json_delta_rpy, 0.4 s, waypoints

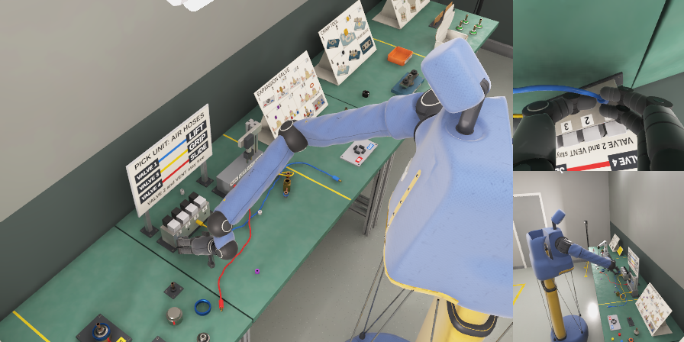R 871 -62 43, 73 -39 -57, 63 71 32, 4, tips 0 -15 158, 15 11 160, -15 12 160. Camera 312 1094 1699, 17 -68 -71, -97 -24 0

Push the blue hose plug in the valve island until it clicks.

{"arm": {"position": {"x": 3.4, "y": -1.4, "z": 0.8}, "grip": 0.00, "thumb": {"thumb_x": 0.0, "thumb_y": 5.0, "thumb_z": 0.0}, "index": {"index_x": 0.0, "index_y": -6.3, "index_z": 0.0}, "middle": {"middle_x": 0.0, "middle_y": -7.8, "middle_z": 0.0}}}
